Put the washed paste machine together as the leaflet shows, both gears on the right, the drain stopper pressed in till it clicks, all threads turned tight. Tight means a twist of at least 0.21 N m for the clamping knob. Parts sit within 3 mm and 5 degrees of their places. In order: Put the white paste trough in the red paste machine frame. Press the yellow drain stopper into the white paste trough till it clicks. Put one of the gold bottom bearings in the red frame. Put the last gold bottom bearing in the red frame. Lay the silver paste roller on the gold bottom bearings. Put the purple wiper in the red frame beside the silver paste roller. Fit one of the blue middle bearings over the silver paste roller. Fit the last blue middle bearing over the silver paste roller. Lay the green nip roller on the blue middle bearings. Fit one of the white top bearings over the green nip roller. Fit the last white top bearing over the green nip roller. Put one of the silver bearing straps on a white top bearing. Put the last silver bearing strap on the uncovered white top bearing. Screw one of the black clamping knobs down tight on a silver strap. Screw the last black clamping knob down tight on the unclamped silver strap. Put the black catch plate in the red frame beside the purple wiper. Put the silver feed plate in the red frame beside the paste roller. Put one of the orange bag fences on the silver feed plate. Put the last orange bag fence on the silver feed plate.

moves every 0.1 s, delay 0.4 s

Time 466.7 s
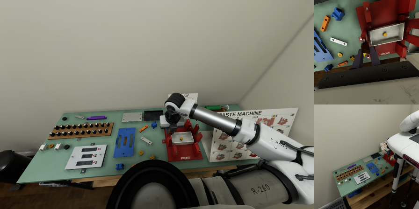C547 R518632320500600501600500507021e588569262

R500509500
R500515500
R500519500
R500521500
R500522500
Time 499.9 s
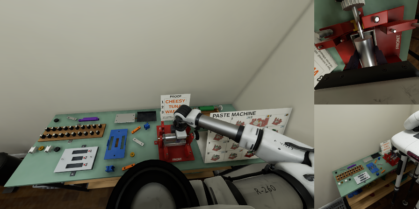C547 R530650321501600500508500400043e588563258

R499497501499500503500
R499499501
R499501500
R499502500
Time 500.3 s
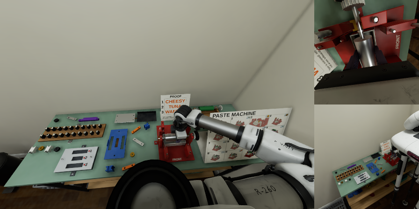C547 R530650320501600500507500400043e588563257

R500503500
R501503500
R500502499
hold
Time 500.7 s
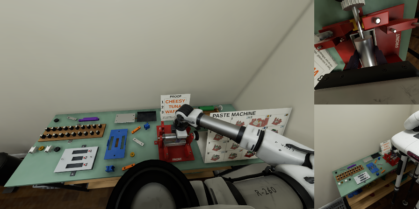C547 R530651321498600499507499400043e588564257

R500499500
hold
hold
hold
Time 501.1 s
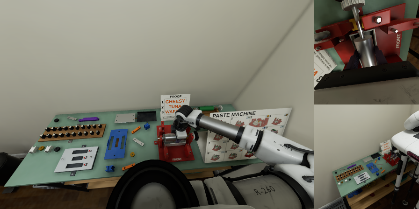C547 R530652321498600499507499400043e588565257

hold
hold
R500500499500500500513
hold
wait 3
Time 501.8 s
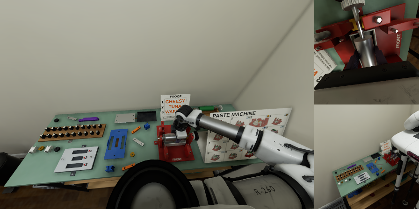C547 R530651321498600499507499400043e588565257

hold
R500494500
R500485500
R499473500
R497462501
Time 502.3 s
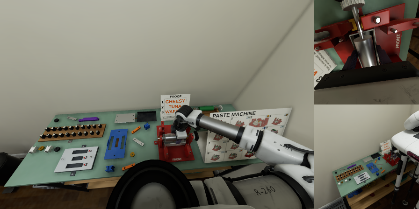C547 R530651321498600499507499400056e588565257

R487460504
R471467508
R455478512
R445488515
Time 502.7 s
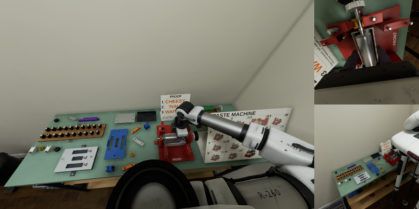C547 R530643321498600499507499400056e587561256

R440495516
R438500516e472500568
R438503515500500500500e468502566
R438505515e462503563
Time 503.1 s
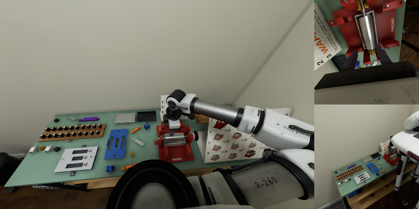C547 R516631324498600499507499400056e584553264

R439505516e456503559
R439506516e453505554
R439505516e450506549
R438505516e447507544
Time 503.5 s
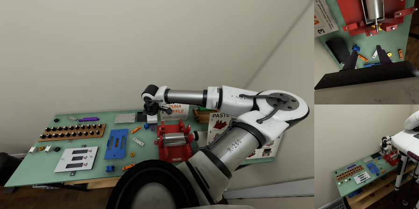C547 R491631331499600499507499400056e573552292

R438505516e444508539
R439505516501500500500e444509533
R439505516
R439505516
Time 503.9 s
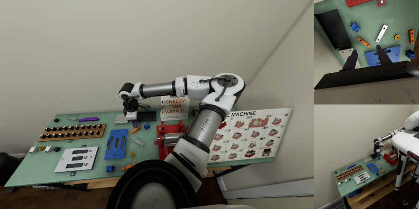C547 R466634338499600498507498400056e554554315

R439505516
R439505516
R439505516
R439505516
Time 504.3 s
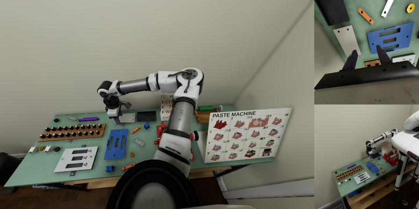C547 R440636344500600499507499400056e530557330

R439505516
R439506516501499500500
R440508517
R443510516
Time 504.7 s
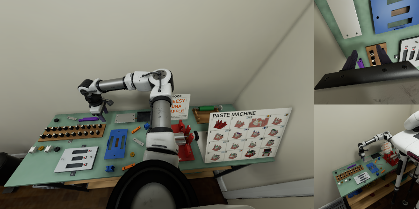C547 R415638351500600499507499400056e505561336

R450512514
R460515512
R473517509
R487517506
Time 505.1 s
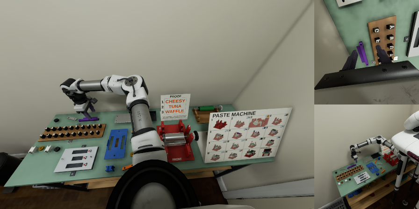C547 R390641358501600499508499400056e478567335

R496513503
hold
hold
hold
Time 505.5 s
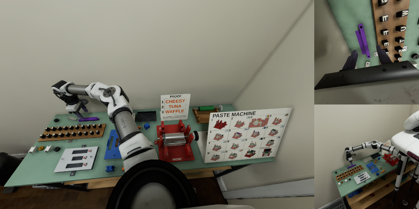C547 R375647361501600499508499400056e457575327

R501509502500500500470
R501518502
R501526502501500500500
R501527502
R501524500
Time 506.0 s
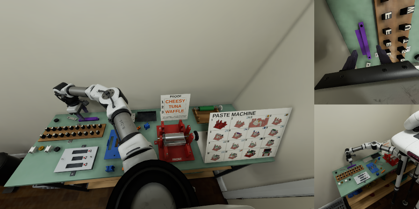C547 R374650362500600500508500400056e456577327

R500517500
R500509500
hold
hold
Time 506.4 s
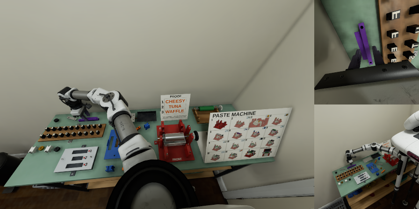C547 R375659362500600500508500400027e455582326

R500501500500500500481
hold
hold
hold
hold
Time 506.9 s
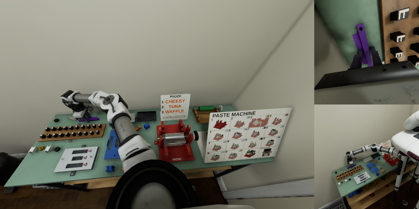C547 R375663362500600500508500400026e455584326

hold
R500495500
R501485500
R510473498500497500500
R524464495500493500500
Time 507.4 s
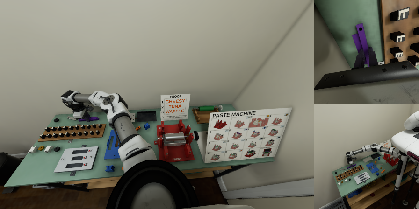C547 R375663362500600500508500400013e455584326

R540463493500485500500
R551469491499477500500
R557476490499470499500
R558481489499465499500
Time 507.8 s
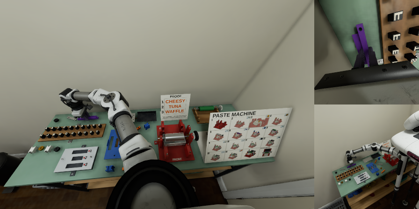C547 R376658362500600501509501400013e458581327

R559484488500463499500e563488506
R560486488500463499500
R560487489500463499500
R560487489499462499500
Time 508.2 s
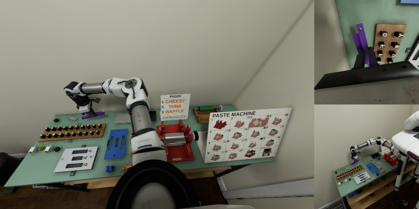C547 R395645359499600501538501408013e481569335

R560487489499462499500
R560487489499462499500
R560488489500463499500
R560488489500463500500
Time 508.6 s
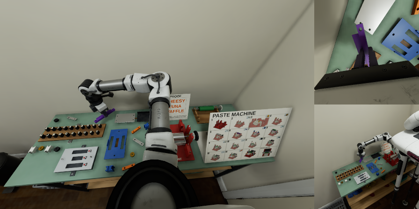C547 R419639354499600501579501439013e506564336

R560487489499463500500
R560487489499463499500
R559487489500463499500
R559487489500463499500
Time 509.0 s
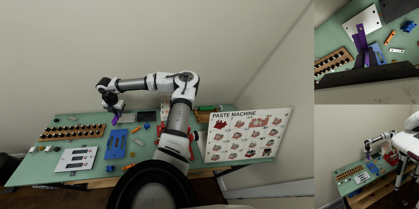C547 R444633349500600501599501488013e531560330

R559487489499463499500e548504457
R559488489499463499500e545508454
R559489489500462499500
R560491489500462499500
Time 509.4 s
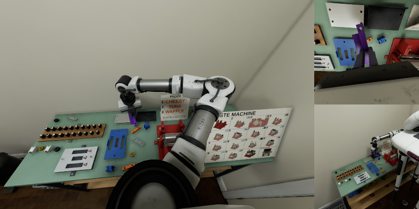C547 R468628344499600500592501540013e554559317

R559497489499463499500
R559506489499464499500
R553519490500468500500
R544532492500474500500
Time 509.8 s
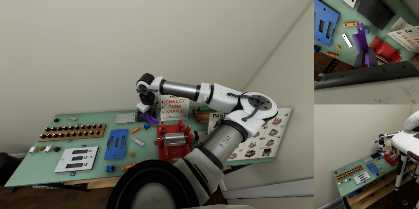C547 R493623340499600500559500581013e572561297

R530540495500481499500
R517540498500488499500
R507534499
R502525499500498500500
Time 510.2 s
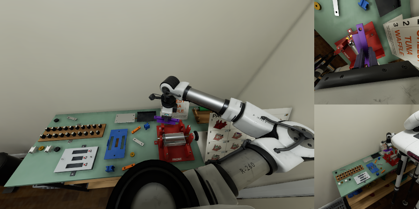C547 R516625335499600500513500599013e584567276

R500516500
hold
hold
hold
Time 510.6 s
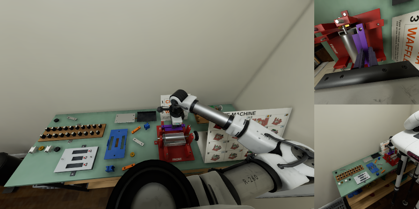C547 R525641333500600499493501600013e587576268

hold
hold
R501500499
R502500498500500501500
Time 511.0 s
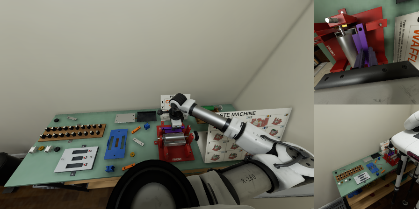C547 R525645333500600499493501600013e587578269

R502502499
R500504500
R500505500
R500504500
R500504500
R500505500
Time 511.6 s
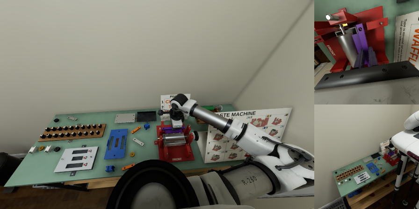C547 R526645333499600500493500600013e587578267

R500505500
R500505500
R500504500
R500504500
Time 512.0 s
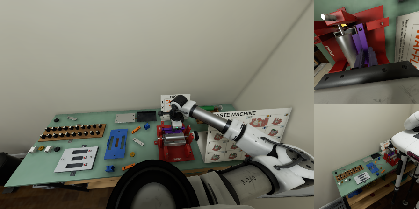C547 R526647333499600500493500600013e587579268

hold
hold
R500501500
hold
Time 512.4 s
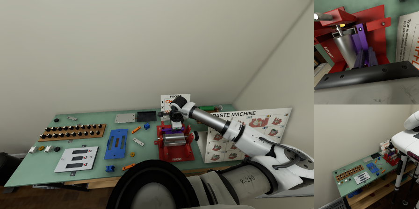C547 R526649333499600499493500600013e587580268

R500501500500500501513
hold
hold
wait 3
R500499499
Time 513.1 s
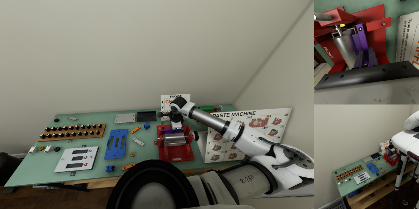C547 R526650333499600500493500600013e587580268

R500491499e500498499
R500479500e501492498
R498463500
R496451499500500499500
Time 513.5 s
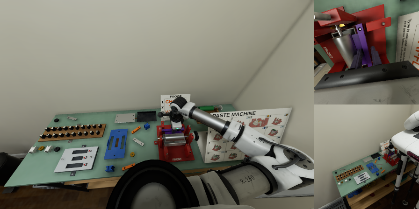C547 R526650333499600500493500600026e587580268

R490445498500500498500
R483444497500499498500
R472449494500499498500
R461457492500499497500
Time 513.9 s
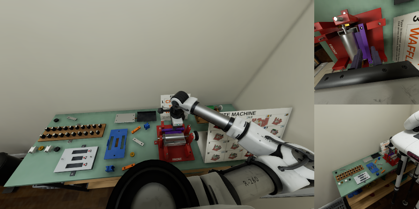C547 R525638333499600500493500600026e587576267

R450472490500499497500
R444485488500499498500
R441496486500499498500
R441502484500499498500e465485552
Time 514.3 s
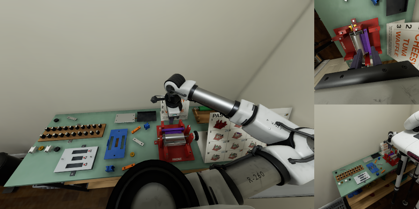C547 R517616331502600500492500600026e585563272

R442505479500499498500e461487551
R444506475500499498500
R447506471500499498500
R450505467500499498500e449500545
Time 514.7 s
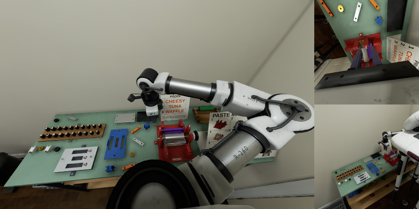C547 R494611326506600501490500600026e575553289

R452504462500499498500e445504543
R455505458500499498500e440496536
R458508456501499498500e435503534
R461512455500499498500e432510531
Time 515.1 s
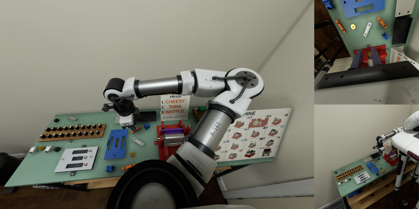C547 R471614315510599501489500599026e557547309

R464522458500499498500e430510525
R468531462500500498500
R475541470500500499500
R483546479500499499500
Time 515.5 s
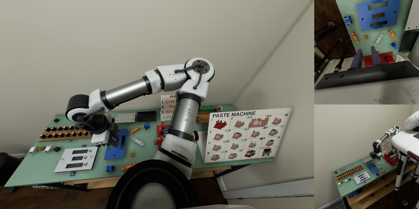C547 R452616298514599502487500599026e532547326

R491544489
R495538494
R498528498
R499520499
